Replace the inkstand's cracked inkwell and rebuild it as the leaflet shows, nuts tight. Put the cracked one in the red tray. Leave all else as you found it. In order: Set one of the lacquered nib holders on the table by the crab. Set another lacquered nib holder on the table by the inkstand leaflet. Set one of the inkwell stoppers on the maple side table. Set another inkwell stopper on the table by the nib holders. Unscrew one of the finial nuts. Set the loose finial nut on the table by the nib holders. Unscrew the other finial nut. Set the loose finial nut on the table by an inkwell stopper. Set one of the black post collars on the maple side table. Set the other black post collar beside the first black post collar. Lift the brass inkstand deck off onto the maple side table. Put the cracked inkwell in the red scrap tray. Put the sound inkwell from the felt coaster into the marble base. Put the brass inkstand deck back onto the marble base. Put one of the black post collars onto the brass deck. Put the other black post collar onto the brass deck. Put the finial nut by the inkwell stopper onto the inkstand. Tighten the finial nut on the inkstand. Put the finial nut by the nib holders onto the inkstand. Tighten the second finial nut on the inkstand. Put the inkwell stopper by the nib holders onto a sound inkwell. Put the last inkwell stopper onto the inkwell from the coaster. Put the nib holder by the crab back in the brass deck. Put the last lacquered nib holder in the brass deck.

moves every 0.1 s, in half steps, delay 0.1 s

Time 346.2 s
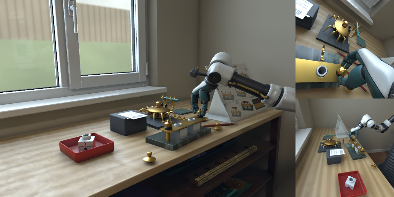C509 R553555485501600500451500587030t515524624i524569625m506569625r490540562l478540555e628535425

R501494498499386502500m500501500r500500502l501499504
R501494498499390502500r500500502l500500502
R501494498499398502500r500500502
R500496500499402502500t500504500i500497500m500497500
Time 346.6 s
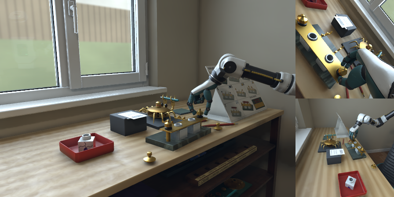C509 R553555485501600501404501528030t515524624i524569625m506570625r490540565l479539559e645525441

R498494501498404501500t500505500i500495500m500496500
R498494501498404501500t500505500m500496500
R500494500498402501500t500504500i500496500m500496500
R500496500500400500500t500502500i500499500m500499500
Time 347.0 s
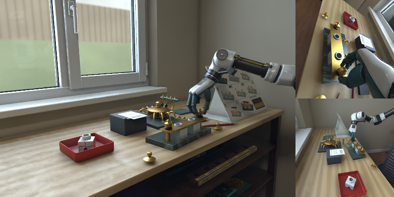C509 R553555485501600500407501464022t515528625i524565625m506566625r490540566l479539559e639517448

R501494498501438502500t501507498i499496499m500498499r500500499l500500499
R501496496500512500500t501511496i498493497m500496498r500500497l501500497
R505496497500574500500t501514495i499494498m500496498
R503494497500598500500t501514496i499492498m500495499r500500497l501501497
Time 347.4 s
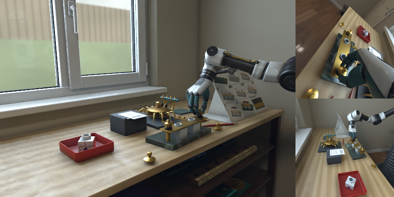C509 R553555485501600500416501445019t515530624i524564625m506564624r490540564l479539558e628514448

R501494496501596502500r500500497
R499494496501596502500t502511497m500494498r500500497l500500498
R499496496501596502500t503512497r500500497l500500498
R499496496501600502500
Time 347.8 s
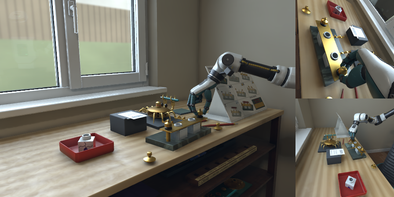C509 R553555485500600500400500508018t514531624i524564625m507564625r490540560l479540555e644519446

R499494496502604499500r500501498l500501498
R499496498502612499500
R498496499502618499500
R499496498500620500500r499501498l500501498
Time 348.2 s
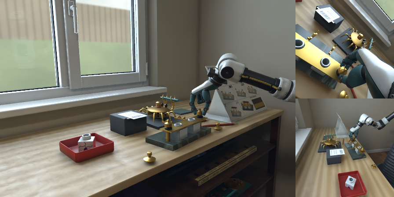C509 R553555485499600500431500572018t514530624i524564625m507563624r490541558l479541552e641530435

R499494498499620498500
R498496499501622498500
R498496499501620498500t503512497i499495499m499496499r500501500
R499494498501620498500t501505499i500498500m500499500
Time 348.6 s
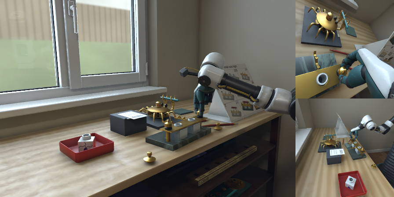C509 R553555485499600500506500600018t514530624i524563625m506563624r490541556l478542551e619534421

R499494498499614498500t501500500i500501500m500501500r500500501
R499494498501548498500t501498500i500503500m501503500r500499500
R501496498501460498500t501496500i500505500m500504500
R505498497499400498500i500505500m500503500
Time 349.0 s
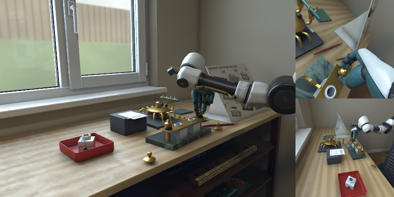C509 R552555485499600500554500584023t514527624i524565625m507566625r490541556l478542551e602526419

R505494497499384498500t500497500r500500501l500499501
R501494498500378500500m500501500r500498503l501497503
R499496498500380500500t501499500m500501500r500499506l500499504
R499498498500378500500m500501500l500499503
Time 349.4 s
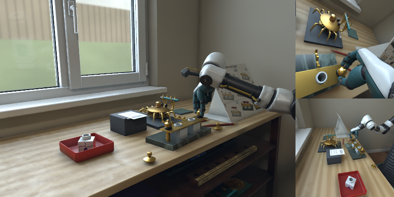C509 R553555485500600500478500598029t514524624i524569625m506568625r490540559l479539553e620535421

R499496498500380500500l500500505
R501496498499384502500r500500502
R501494498499386502500r500500502l501500504
R501496498498394501500r500500502
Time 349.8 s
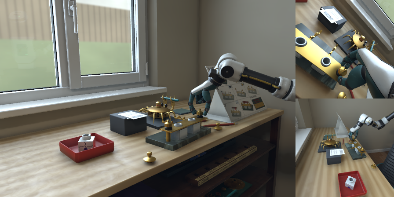C509 R553555485501600501415500552030t515524624i524569625m506569625r490540563l478539558e641529436

R501496498498400501500r500500502
R500496500498404501500t500505500i500495500m500496500
R500494500499404502500
R500494500498404501500t500505500i500495500m500496500
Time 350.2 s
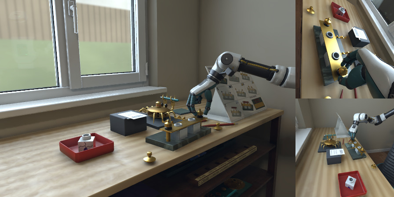C509 R553555485501600501401501486025t515527624i524567625m506567625r490540565l479539560e644519446

R500494500498400501500t500500499i500499500m500501500
R499494498498406501500t500504499i499497499m500499499l500500499
R499494496500438500500t501510497i499494498m500496498r500501498l500500497
R501494496500474500500t501513497i499493498m500494498r500500497
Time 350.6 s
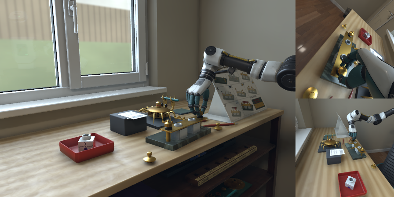C509 R553555485500600500429500430021t515529624i524565625m506565624r490540565l479539559e625513448

Rr500500497l501500497
Rt500511498i499495499m500497500r500500497l501501498
Rt500508498i499496499m500498500r500500497l501501498
R501496496r500500497l500500498
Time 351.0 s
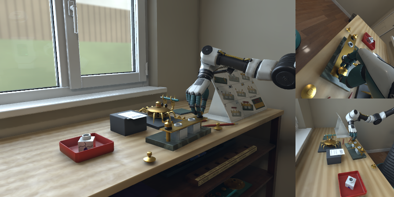C509 R553555485500600500433500426019t515530624i524565625m507564625r490540561l479540556e621511448

R501496496502510499500r500500497l500500498
R501498498502544499500l500500498
R503496497500578500500
R503496495501596502500r500501498l500501498
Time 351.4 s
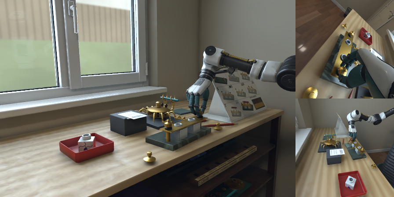C509 R553555485501600501420501440019t514530624i524564625m507564625r490540558l479540553e625513448

R503496495501598502500t502510497i499495498m499496498
R501496496501596502500t503512497i499494499m499495498
R499496496501594502500r499501499l500501499
R499496496501598502500t503513497i499493499m500494498
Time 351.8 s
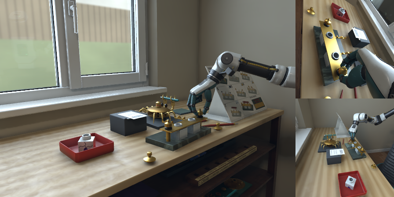C509 R553555485500600500400500501018t514531624i524564625m506564624r490541557l478541551e644519447

R499496496501604502500i499493498r499502499
R499496498500610500500
R499496498500616500500
R499496498501618498500
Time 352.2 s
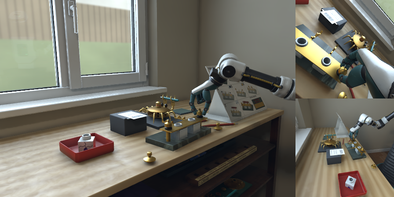C509 R553555485499600499425500566018t513531624i524564625m506564625r490543556l478542551e642529436

R499496498501620498500
R499496498501620498500t504513496
R499496498501622498500
R499496498501622498500t502508498i499496499m500497499
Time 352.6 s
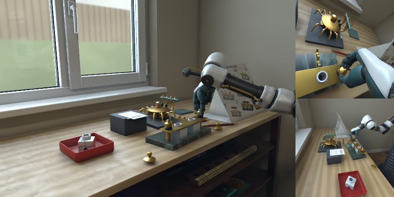C509 R553555485499600500497500600018t514530624i524564625m506563624r490543556l478542551e622535421

R499496498499622498500t500501500i500499500m500499500
R499496498499578498500t500498500i500502500m500502500
R501496498501494498500t500497500i500504500m500504500
R503496497501420498500t501495500i500506500m500506500r500499502l500499501
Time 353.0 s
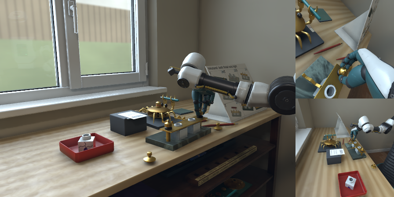C509 R553555485499600500558501582022t513528624i524565625m506565625r490543556l478542551e602527418

R505496497501386498500m500506500r500499504l500498504
R504494499500380500500t501497500m500502500l501497504
R501496498500380500500t501499500r500499506l501499505
R499496498500380500500r500500504
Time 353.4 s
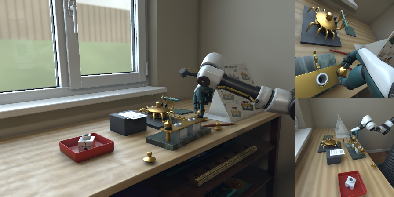C509 R553555485500600500486500599031t514524624i524570626m506571625r490541560l478539555e619534420

R499496498500380500500r500501503l500500503
R501496498500382500500r500500502
R501494498500386500500l500500502
R501494498499392502500
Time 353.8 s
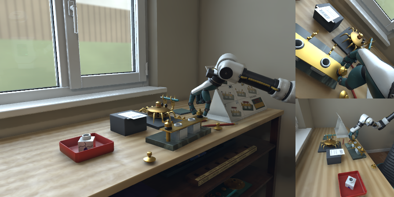C509 R553555485501600501418500558031t515524624i524570626m506570625r490541564l478539558e640531434

R502494499499398502500r500499501l501500501
R502496499498402501500t500505500i499494500m500496501r500499502
R500496500498404501500
R498496501498406501500t500505500i500494500m500495500
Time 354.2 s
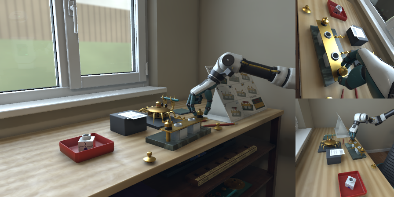C509 R553555485501600501400501491026t515526624i524567626m506568625r490540566l479539560e645520446

R501494502498404501500t500501500i500499500m500499500
R500494500500400500500t501506499i500496499m500497499r500500499l500500499
R501494498500454500500t501511497i499494498m500495498r500500497l500500497
R501496496500530500500t501513496i499492497m500494497l501500497
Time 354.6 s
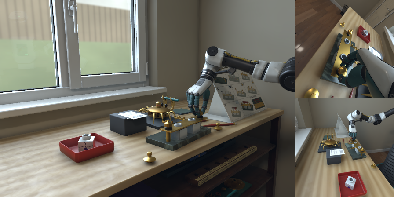C509 R553555485500600500426500433020t516529624i524565626m506564625r490540566l479539559e627514448

R505496497500582500500i499494498m500496498r500500497
R503494495501598502500t501514496i499492498m500495499r500500497l501501498
R501494496501598502500m500494498l500500498
R499494496501596502500t503512497m500493498r500500497l500500498
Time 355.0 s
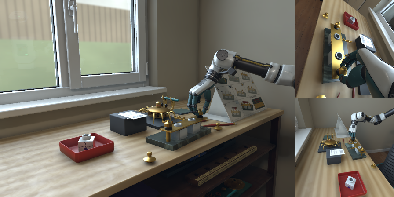C509 R553555485500600500402500479018t513531624i524564625m506564625r490540562l479540556e639517448

R499496496501598502500l500500498
R499496496500602500500t504513497r500501497l500501498
R499494496500606500500
R499496498500614500500r500501498l500501498
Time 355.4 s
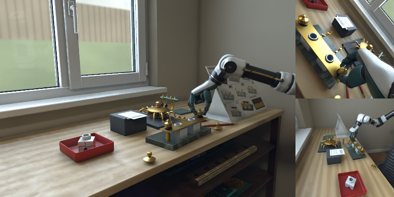C509 R553555485500600499410501544018t514530624i524563625m506563625r490540559l478540553e645524441

R499496498502620499500
R499496498502622499500
R499496496502620499500t503513496i498494498m500495498r500501499l500501499
R499496498501622498500
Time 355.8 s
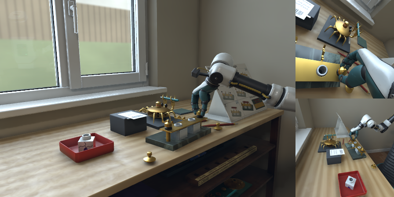C509 R553555485499600499469501595018t514530624i524563625m506563625r490541557l478541551e630535426

R499496498501622498500t503509498i499495499m500497499
R499494498501620498500t501503500i500498500m500499500
R499494498501606498500t500499500i501501500m500501500r500499501l500499501
R499494498501530498500t500497500i500503500m500503500
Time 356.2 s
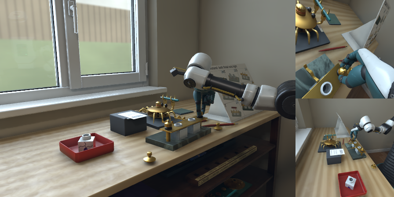C509 R553555485499600500548501588020t514529625i524563626m506563625r490542556l478542551e607530418

R501496498502446499500t500496500i500506500m500505500
R505496497500394500500t501495500i500506500m500506500r500500503l501499503
R505494497500380500500t501497500m500504500r500499504
R501494498502378499500i499501500m500501500
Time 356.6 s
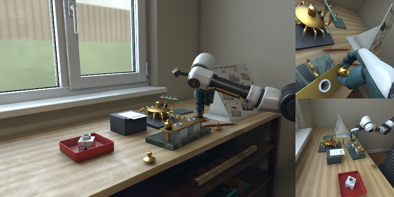C509 R553555485500600500515501599031t515524625i525569625m506570625r490541559l478540553e611532418

R499496498502380499500r500501504l501498503
R499496498500380500500r500501504l501498503
R499496498500380500500
R501496498499384502500t500501500r499500502l500500502
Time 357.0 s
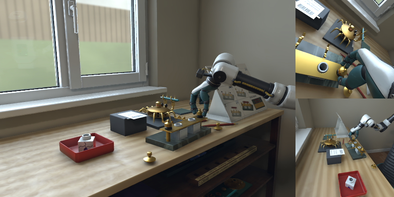C509 R553555485501600500438500578031t515523625i524570626m506570625r491541564l479538557e633534428

R501494498499390502500
R501492498499396502500
R499494498499402502500t500502500i500498500m500499500r500500501l500501501
R500494500498404501500t500506500i500495500m500495500
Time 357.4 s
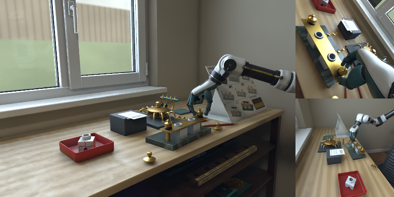C509 R553555485501600501401501515030t515524625i523570626m506570625r490541565l479538559e646523443

R498494501498404501500i500495500
R500494500498402501500t500505500i500495500m500495500
R500496500498400501500t500502499i500498499m500499499
R499496498500412500500t500508498i499496499m500498499r500500498l500500499
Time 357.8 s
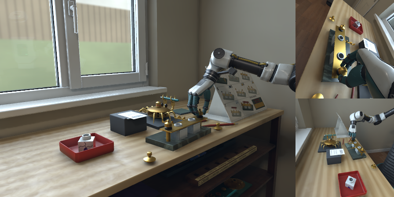C509 R553555485501600500413501451021t515529625i524565626m506565625r490541566l479539559e635516448

R500494494501446502500t501512496i499493498m500496498r500500497l501500497
Rt500513496i499493498m500496498r500500497
R503494497500498500500t500515496i499493498m500495499r500500497l501501497
Rt501514496r500500497
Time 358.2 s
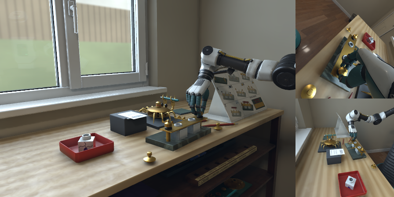C509 R553555485499600500433500426019t515530624i523564625m506564624r490541563l479539557e622512448

Rr500500497l500500498
Rr500500497l500500498
Rl500500498
R501496498502516499500r500501497l500501498
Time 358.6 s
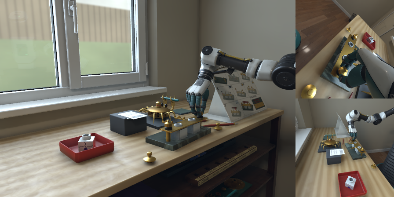C509 R553555485500600500433500426018t515530624i523564625m506564625r490541560l479540554e621511448

R501496498502552499500
R501496498500584500500
R503494495501596502500r500501498l500501499
R501494496501596502500
